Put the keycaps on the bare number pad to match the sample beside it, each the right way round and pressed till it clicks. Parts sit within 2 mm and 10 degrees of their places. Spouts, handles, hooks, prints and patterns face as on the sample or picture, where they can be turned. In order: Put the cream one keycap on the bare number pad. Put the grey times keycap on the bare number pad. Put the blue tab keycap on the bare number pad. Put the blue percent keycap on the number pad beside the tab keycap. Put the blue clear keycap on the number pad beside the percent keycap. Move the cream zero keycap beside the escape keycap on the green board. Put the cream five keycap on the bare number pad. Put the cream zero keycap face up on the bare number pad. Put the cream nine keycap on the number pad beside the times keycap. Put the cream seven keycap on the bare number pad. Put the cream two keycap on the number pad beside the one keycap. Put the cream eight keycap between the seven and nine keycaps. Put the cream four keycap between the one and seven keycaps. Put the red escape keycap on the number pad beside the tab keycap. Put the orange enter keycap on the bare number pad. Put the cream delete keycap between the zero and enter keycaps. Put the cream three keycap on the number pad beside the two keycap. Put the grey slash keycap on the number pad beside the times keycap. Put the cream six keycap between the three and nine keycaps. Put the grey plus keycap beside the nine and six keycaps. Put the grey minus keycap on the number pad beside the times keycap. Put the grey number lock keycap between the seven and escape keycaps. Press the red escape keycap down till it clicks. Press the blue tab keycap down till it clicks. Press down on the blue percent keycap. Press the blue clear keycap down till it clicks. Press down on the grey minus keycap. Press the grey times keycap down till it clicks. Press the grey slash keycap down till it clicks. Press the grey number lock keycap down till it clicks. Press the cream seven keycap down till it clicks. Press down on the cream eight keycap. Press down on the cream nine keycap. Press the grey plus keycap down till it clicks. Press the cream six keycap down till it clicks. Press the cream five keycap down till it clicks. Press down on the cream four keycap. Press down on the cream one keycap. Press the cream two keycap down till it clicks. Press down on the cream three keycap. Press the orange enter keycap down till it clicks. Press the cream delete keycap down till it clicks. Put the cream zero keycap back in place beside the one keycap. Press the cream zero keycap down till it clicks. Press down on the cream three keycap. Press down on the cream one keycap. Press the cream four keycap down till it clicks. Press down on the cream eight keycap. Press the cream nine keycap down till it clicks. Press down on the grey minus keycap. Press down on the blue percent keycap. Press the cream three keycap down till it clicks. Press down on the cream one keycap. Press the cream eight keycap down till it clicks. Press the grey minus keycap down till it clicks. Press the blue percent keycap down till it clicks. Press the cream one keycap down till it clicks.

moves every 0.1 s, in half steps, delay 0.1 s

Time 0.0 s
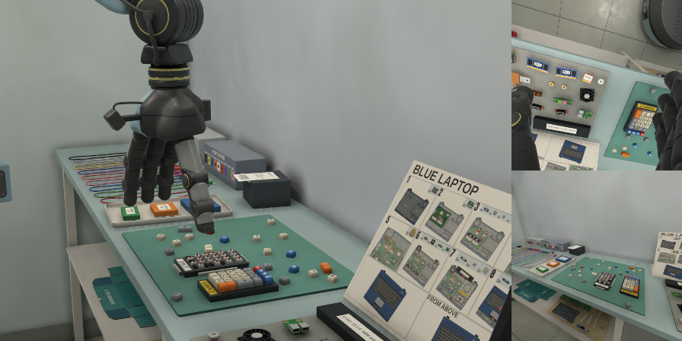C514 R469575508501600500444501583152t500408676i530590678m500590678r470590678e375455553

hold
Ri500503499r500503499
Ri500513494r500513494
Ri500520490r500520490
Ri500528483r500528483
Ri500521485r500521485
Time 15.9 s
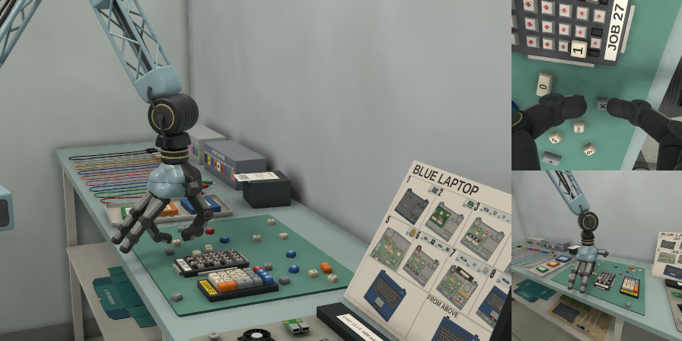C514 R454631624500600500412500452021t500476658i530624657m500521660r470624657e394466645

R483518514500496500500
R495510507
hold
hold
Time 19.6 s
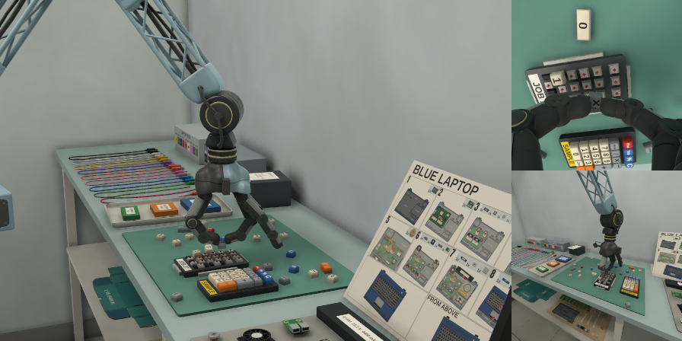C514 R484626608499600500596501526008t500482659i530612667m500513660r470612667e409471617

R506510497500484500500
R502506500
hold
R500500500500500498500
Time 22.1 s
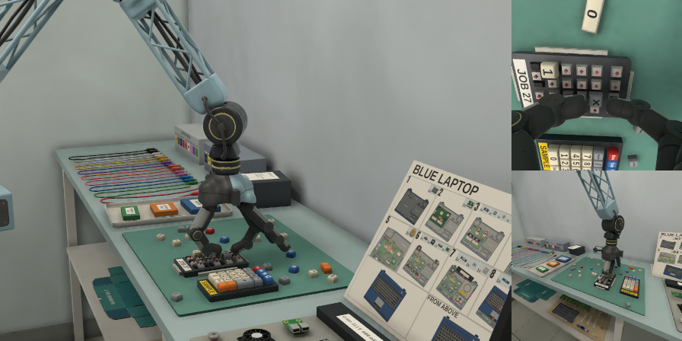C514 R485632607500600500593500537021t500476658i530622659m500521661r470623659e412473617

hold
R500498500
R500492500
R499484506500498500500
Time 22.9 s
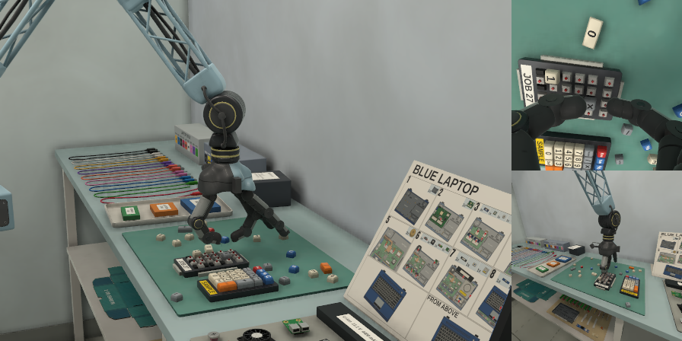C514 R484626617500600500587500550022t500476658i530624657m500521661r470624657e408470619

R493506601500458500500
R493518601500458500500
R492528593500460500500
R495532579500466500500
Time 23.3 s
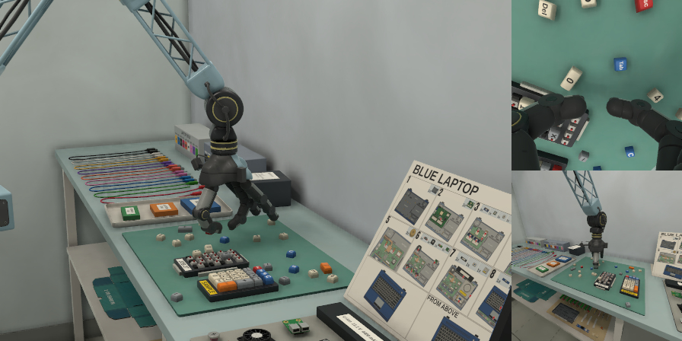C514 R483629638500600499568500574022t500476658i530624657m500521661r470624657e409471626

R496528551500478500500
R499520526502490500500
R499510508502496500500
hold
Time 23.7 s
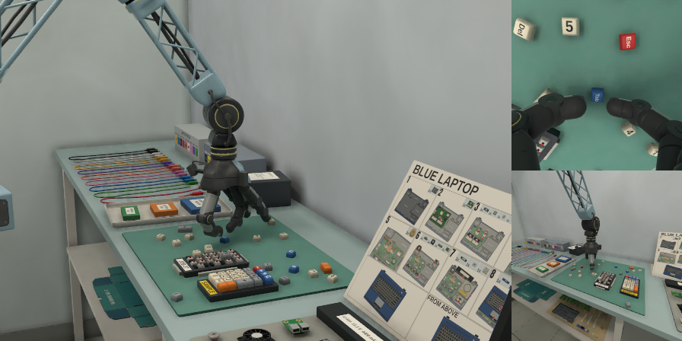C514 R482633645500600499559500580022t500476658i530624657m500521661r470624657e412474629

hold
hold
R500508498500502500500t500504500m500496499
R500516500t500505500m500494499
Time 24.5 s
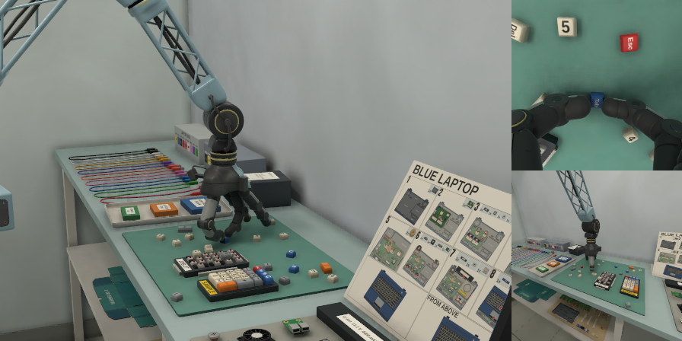C514 R482636645500600500560500580008t500482658i530624657m500513660r470624657e413475629

Rt500504500m500495500
Rt500500499m500498499r500500501
R500494498t500501499i500495504m500497498r500495504
R501484492500504500500i500493506r500493506
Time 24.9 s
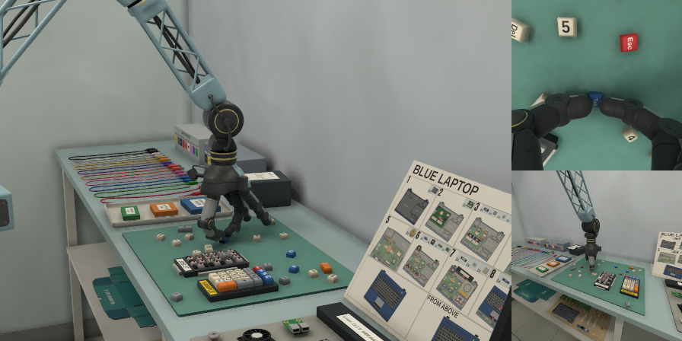C514 R482635645500600500560500580008t500482658i530623658m500513660r470624658e413475629

R506468467500518500500t500503498i500492506m500496498
R513460438500532500500i500492506
R518462413500544500500
R521470401500550500500t500503499i500496503r500503498
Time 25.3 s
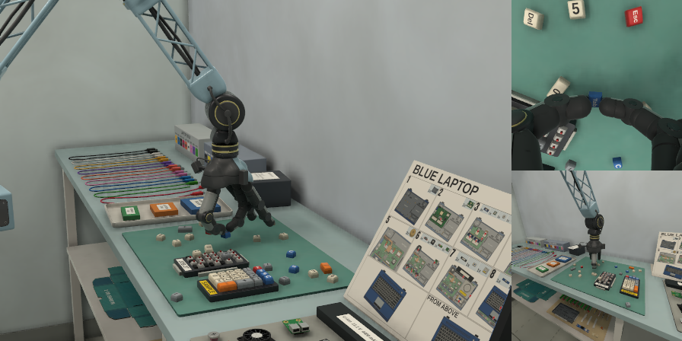C514 R485628633500600500575500566007t500482658i530614665m500513660r470614666e409472625

R521486399500550500500
R518502407500546500500
R513512436500530502500
R506510467498516500500
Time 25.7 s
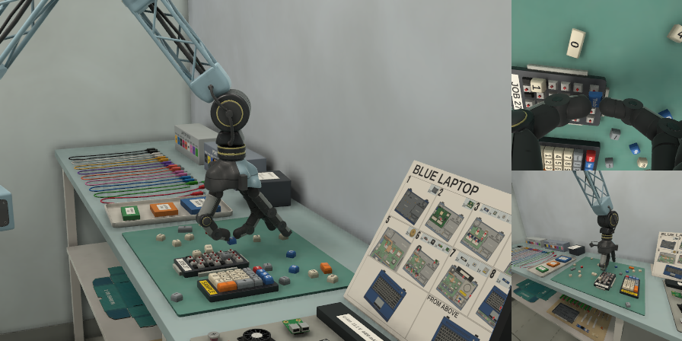C514 R489627615500600500592500539007t500482658i530612667m500513660r470617664e411473620

R503506490
Ri500499501
R500502500500500500500
hold
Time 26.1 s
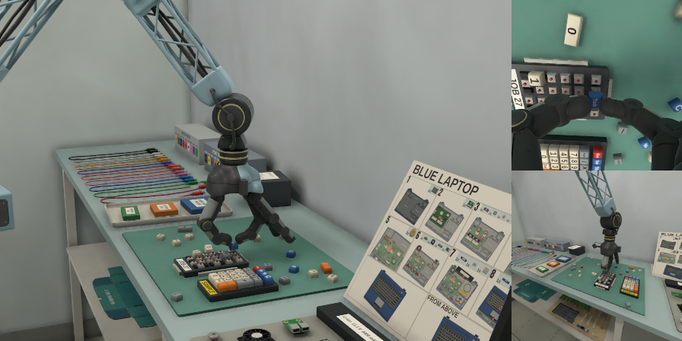C514 R489628613500600500593500537007t500482659i530611668m500513660r470617664e412473620

hold
R500506502
R500512502
R500516500
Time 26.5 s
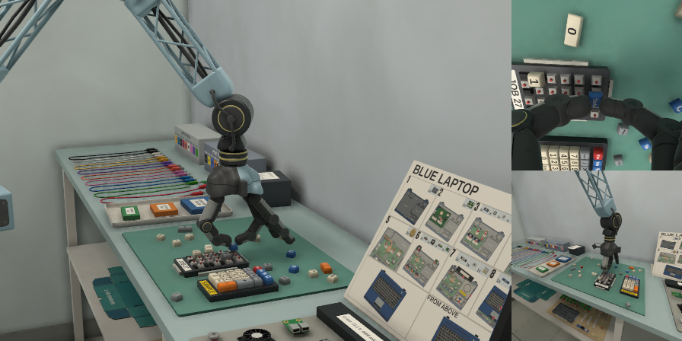C514 R489630614500600500593500537007t500482659i530611668m500513660r470617664e413474620

R500514500
R500508500
hold
hold
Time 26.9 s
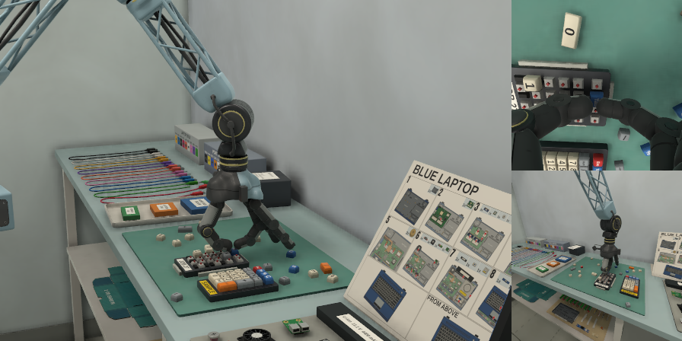C514 R489631614500600500593500537002t500484658i530611668m500509659r470617664e414475620

Rm500499500
Rt500499500i500503497m500502501r500502499
Rt500496500i500509493m500508501r500505496
Rt500493501i500513490m500512502r500506495
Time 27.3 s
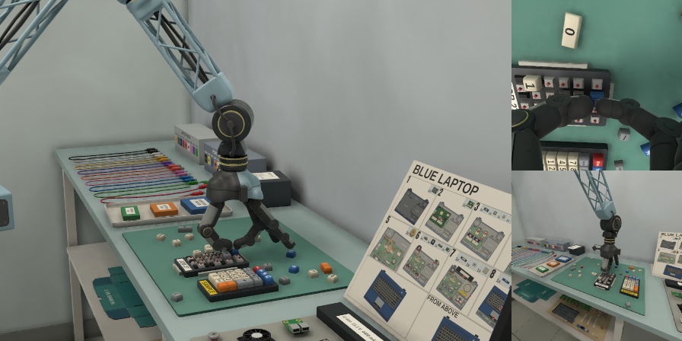C514 R489631614500600500593500537005t500483658i530614665m500511659r470619662e414475620

Rt500494500m500511501
Ri500506495m500508501r500504496
Rm500503500
Rt500499500r500502498
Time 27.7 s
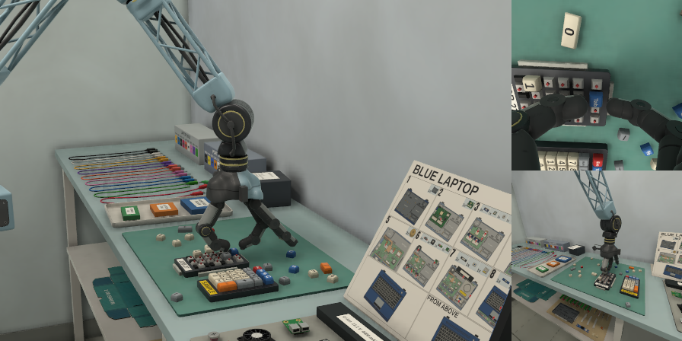C514 R489631614500600500593500537021t500477658i530624657m500522660r470622660e414475620

Rr500504496
Rm500499500
R500498500
R502492498r500505496
R507484495500496500500
R532476482500480500500r500503497
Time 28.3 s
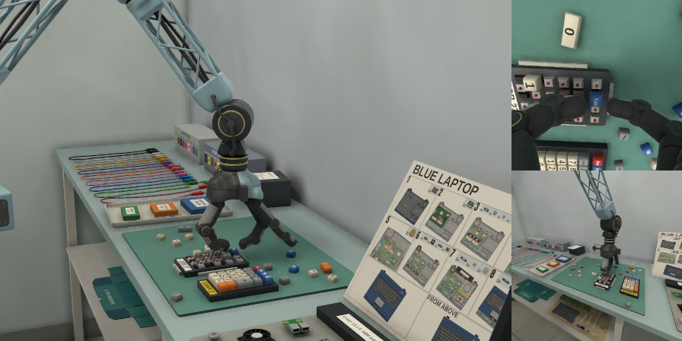C514 R489630613500600500593500537021t500477658i530625657m500521660r470624658e413474619

R561474469500464500500e518514482
R587488454500452500500e541536487
R601506450502446500500e560554493
R603524448500444500500e568566498
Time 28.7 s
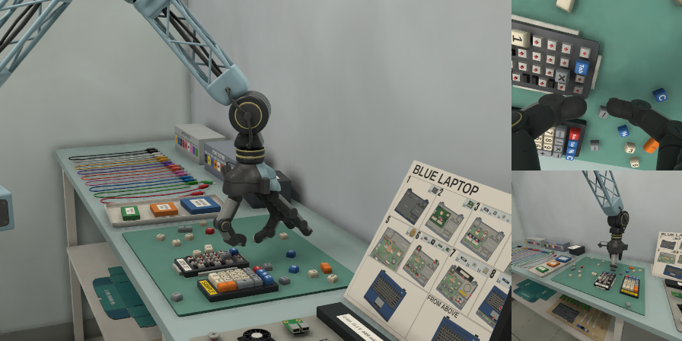C514 R503627606500600499579500561021t500476658i530625657m500521660r470625656e421481617

R593530451500450500500r500499501e566568497
R563528467500466498500e546550497
R532520482500482498500e524528499
R509510495500492498500e508510503
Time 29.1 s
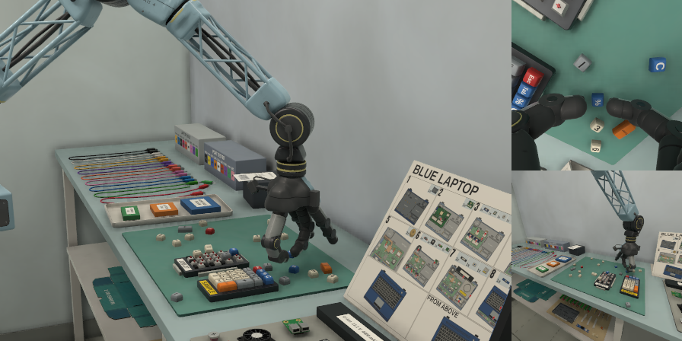C514 R520633598499600500556501583021t500476658i530625657m500521660r470624657e431492616

hold
hold
hold
R500508500t500502500m500498500
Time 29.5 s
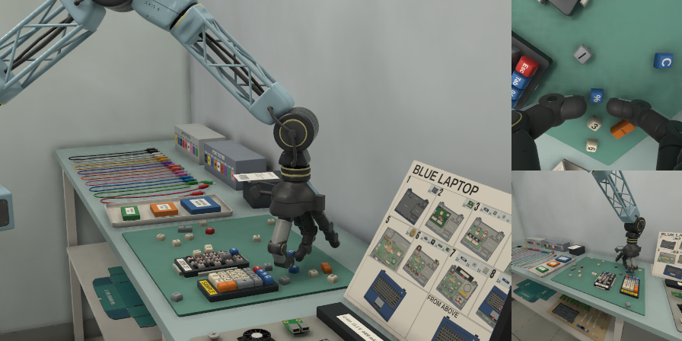C514 R520633598500600500555500583021t500476658i530625657m500521660r470624657e431492616

R500516500t500505500m500495500
R500516500
Rt500504500m500495500
Rt500503500m500495500
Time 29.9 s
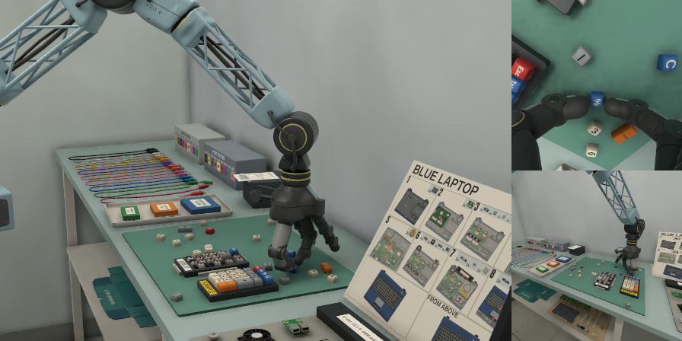C514 R520636598500600500555500583012t500481658i530625657m500516660r470624657e433494616

R500500500t500503500m500495500
Rt500504500m500495500
R498500500t500500499m500499499
R498492500500502500500t500501498i500496503m500497497r500496503
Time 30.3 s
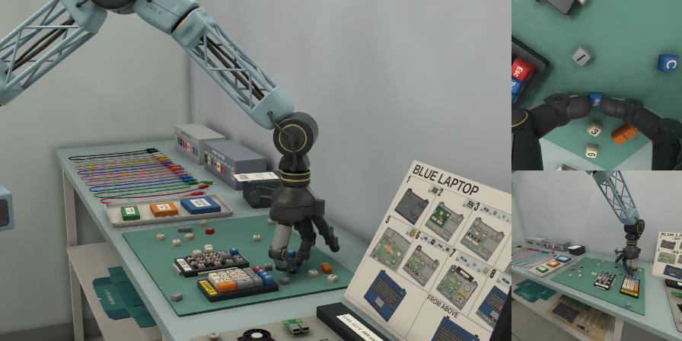C514 R520636598500600500555500583008t500482659i530625657m500514661r470624657e433493616

R492482503500506500500i500494505r500493506
R469468514500518500500t500503499i500493506m500496499r500492506
R440460525500534500500t500503499i500493506m500496499r500493506
R417460534500548500500i500493505r500493505
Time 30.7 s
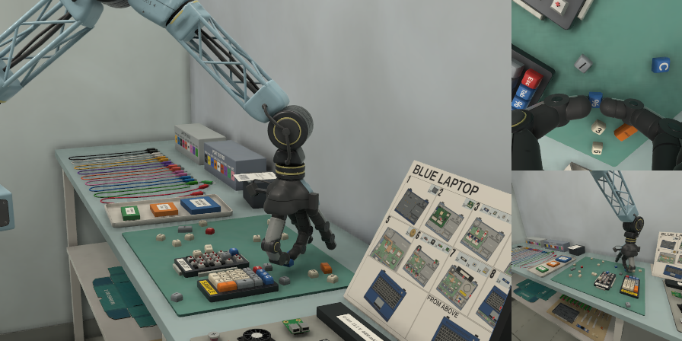C514 R514630600500600500566500575008t500482658i530617663m500514661r470616664e427487619

R406468537498554500500
R404488539498556502500
R412502536500550502500i500498501r500499501
R440510523500534502500
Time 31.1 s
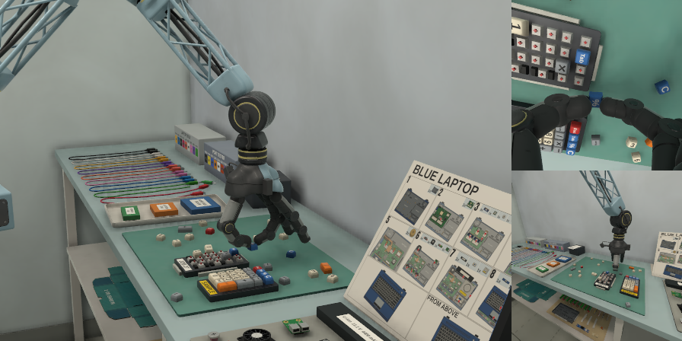C514 R493627608501600500591500542008t500482658i530611667m500514661r470612667e415476628

R469510512500518502500
R489508505500508502500
hold
hold
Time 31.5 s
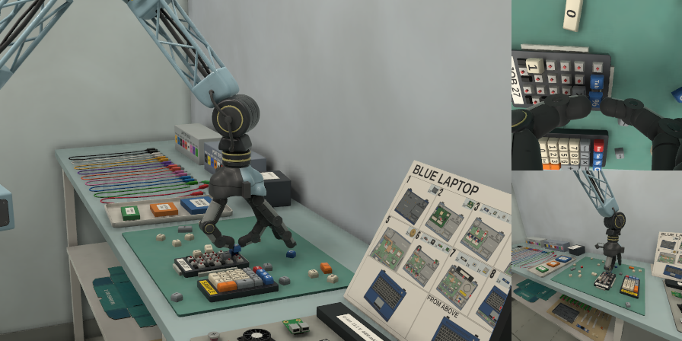C514 R490628609500600500593500536008t500482658i530611667m500514661r470611668e413475629

hold
R500506500
R500512500
R502516502
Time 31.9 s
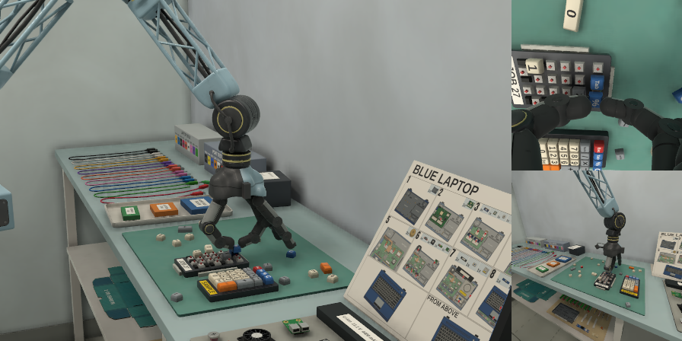C514 R490629609500600500593500537008t500482658i530611667m500514661r470611668e414476629

R502512502
R500506500
hold
hold
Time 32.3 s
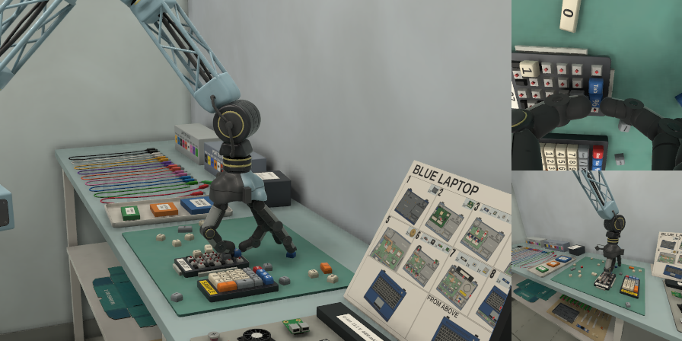C514 R491631610500600500593500537008t500482658i530611667m500514661r470611668e415477629

hold
hold
Rt500502499
Rt500501500m500498499
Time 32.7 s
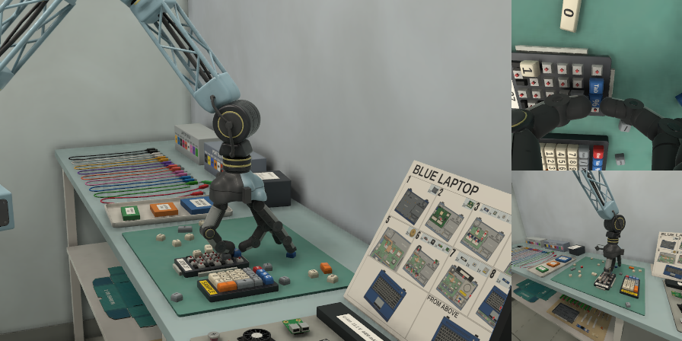C514 R491631610500600500593500537008t500482658i530611667m500514661r470611668e415477629

Rt500499500m500501500
hold
Rt500498500m500501500
Rm500502500
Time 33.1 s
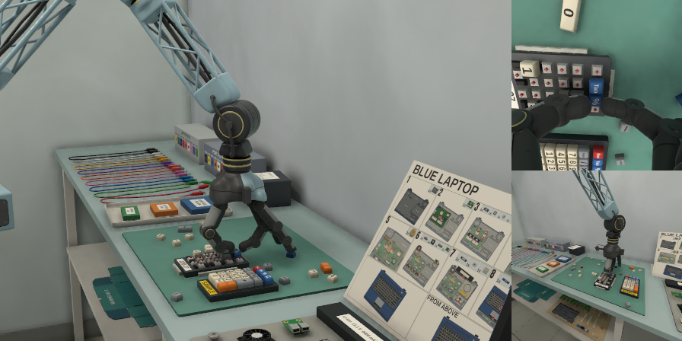C514 R491631610500600500593500537009t500482658i530611667m500514661r470611668e415477629

Rt500496500m500503500
Rt500492501i500504497m500507500r500504497
Rt500492501i500509494r500508494
Ri500510493r500510492
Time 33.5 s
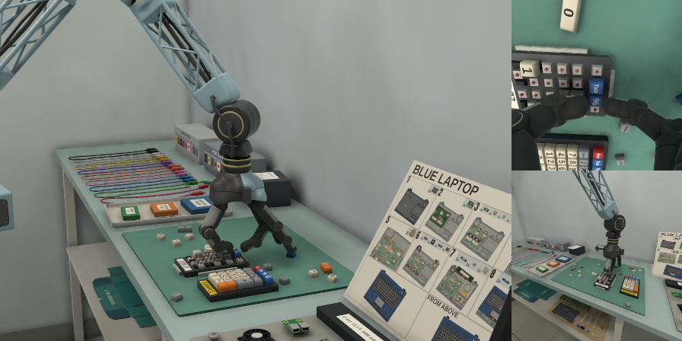C514 R491631610500600500593500537021t500476658i530615665m500520661r470615665e415477629

Rt500496500i500508493m500501499r500509493
Rt500497500i500505496r500506495
Ri500504497
Rr500501499
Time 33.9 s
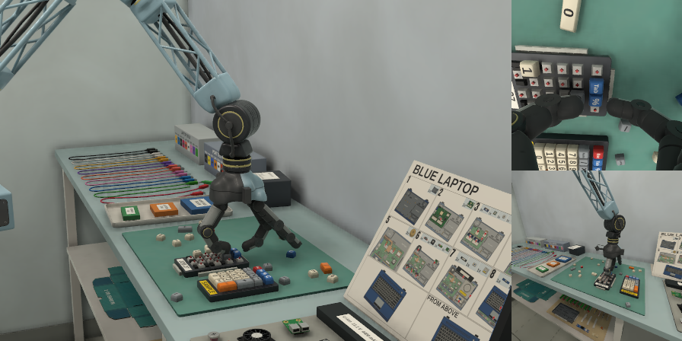C514 R491631610500600500593500537025t500472658i530624657m500521660r470623658e415477629

R500498500t500500501r500502498
R502492500500498500500t500501500
R506486501500496500500t500502500
R529478511500480500500t500504500i500501499
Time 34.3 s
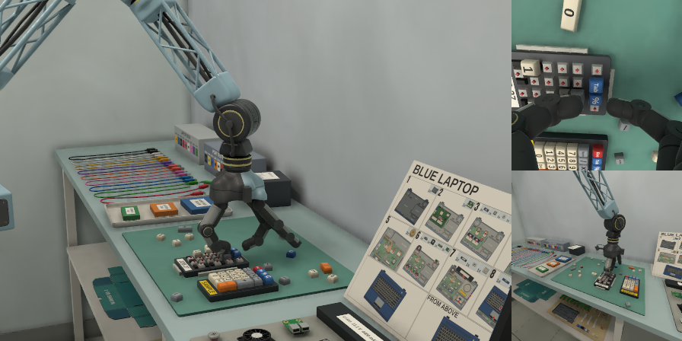C514 R492629610500600500592500539024t500473658i530624658m500521660r470623659e415476629

R555474520500462500500r500503497
R578488527500446500500e530528499
R592506534500436500500
R597524535500434500500i500502498
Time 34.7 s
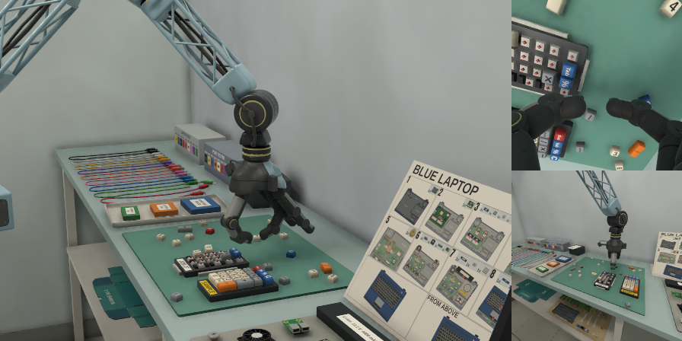C514 R506627615499600500573501568022t500476658i530623658m500521660r470622659e421482629

R588530532500440498500
R561528521502458498500
R534520512502478498500
R510510503502492498500
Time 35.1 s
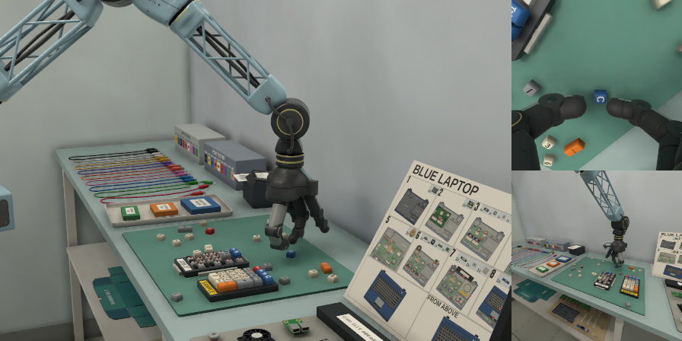C514 R519633620499600499548501588021t500476658i530623659m500521660r470622659e430491626

hold
hold
R500500500
Rt500501500i500502498m500499500r500502498
R500508500t500505500m500495500
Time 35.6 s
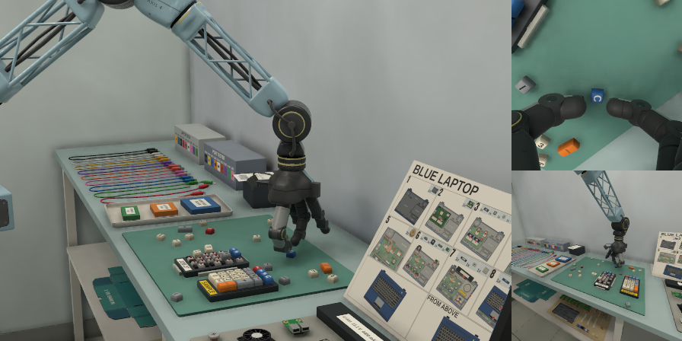C514 R520633620500600500547500588021t500476658i530623659m500521660r470622659e430491626

R500518500
R500518500t500505500m500495500
Rt500504500m500495500
R500500500t500503500m500495500
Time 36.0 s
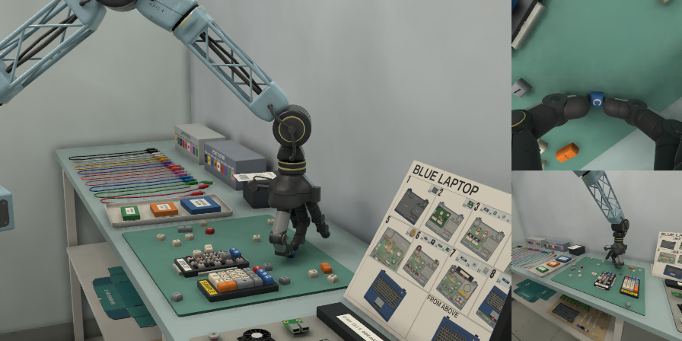C514 R520636620500600500547500588011t500481658i530622659m500516660r470621660e431493626

Rt500504499m500495500
Rt500500499m500499500
Rt500501498i500500499m500497498r500501499
R498494498i500498502r500499501
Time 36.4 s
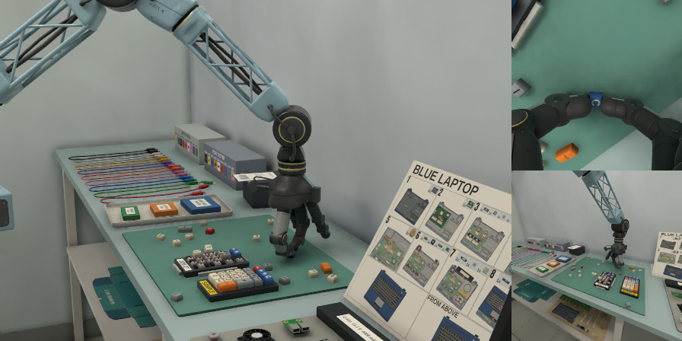C514 R520636620500600500547500588008t500482658i530622660m500514660r470621660e431493626

R494484497500504500500t500503499i500497502r500498502
R472470485500520500500i500499501m500497499r500498502
R449460474498538500500
R425458460498554500500
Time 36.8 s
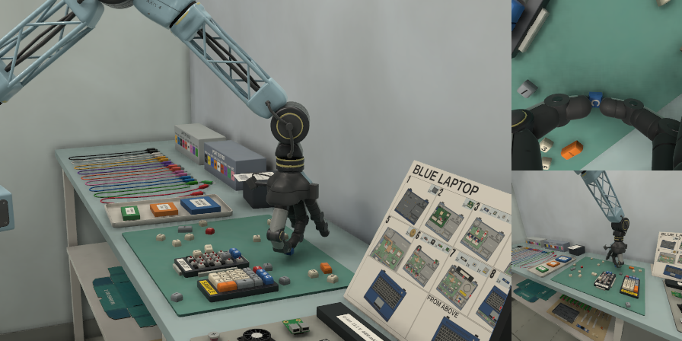C514 R516632618500600500556500583008t500482658i530616665m500514660r470619662e426487627

R412466456500564500500i500500499m500496498r500499501
R410486452500564502500
R416500455500560502500
R442510470500542502500t500502499i500495504
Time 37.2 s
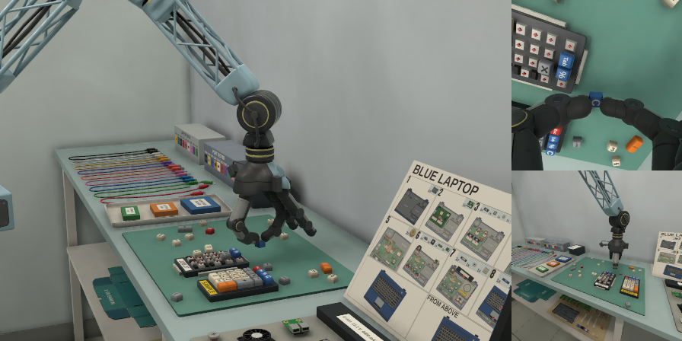C514 R498626609501600500586500551008t500482658i530616664m500514661r470617664e416477627

R468510484498524502500
R489508493
hold
Ri500500499
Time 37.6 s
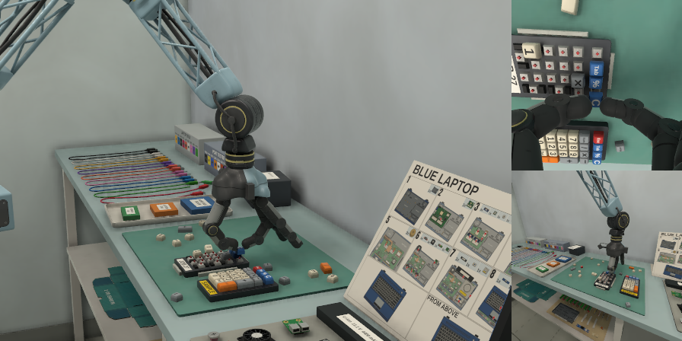C514 R492628605500600499593500537008t500482658i530611668m500514660r470617664e415476627

hold
Ri500499500
R500506500
R500512500e507506505
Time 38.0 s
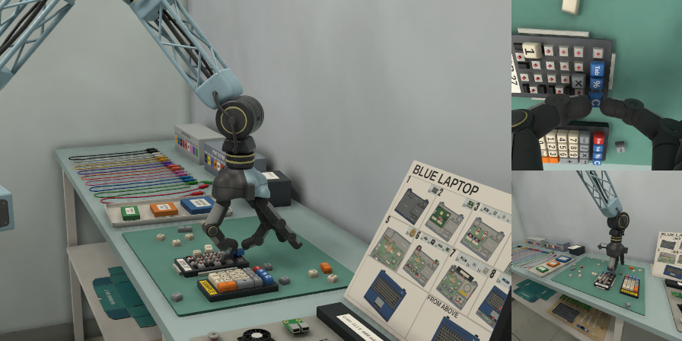C514 R492629605500600499593501537008t500482658i530610668m500514660r470617664e415477628

R500516500e509508505
R500514500e508506503
R498510500e504504500
Re502500500
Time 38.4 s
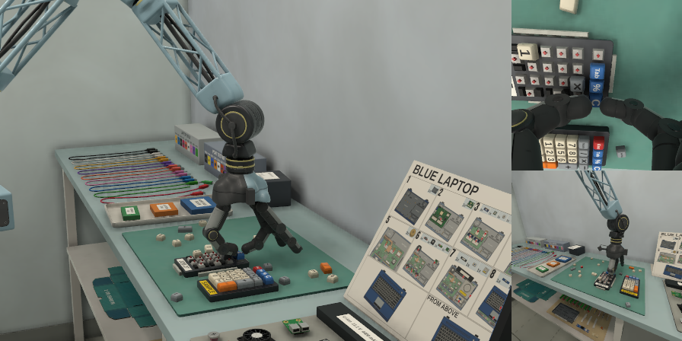C514 R492631605500600499593501537007t500483658i530610668m500513660r470617664e417478628

Ri500501500
hold
Rm500497499
Rt500501500i500499500m500499500
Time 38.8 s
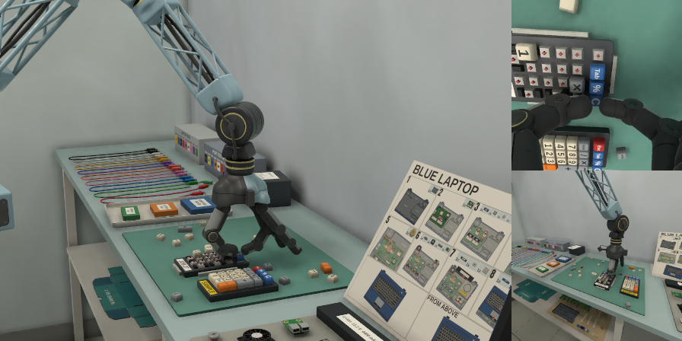C514 R492631605500600499593501537007t500483658i530611668m500513660r470617664e417478628

Rt500499500m500501500
hold
Rt500498500m500501500
Rt500498500m500502500
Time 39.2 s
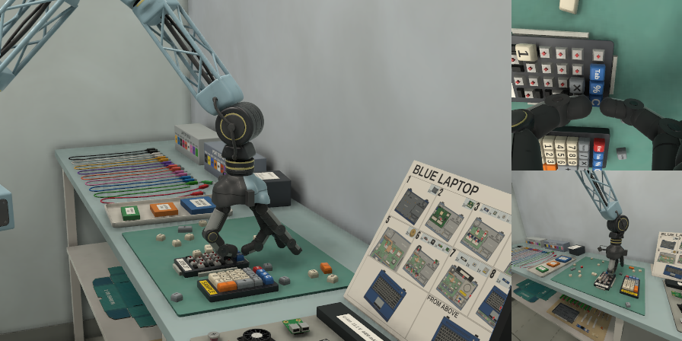C514 R492632605500600499593501537008t500482658i530610668m500514660r470617664e417478628

Rt500496500i500505497m500505500r500503498
Rt500494500i500509494m500507500r500505496
Rt500496500i500510493r500506495
Ri500509493
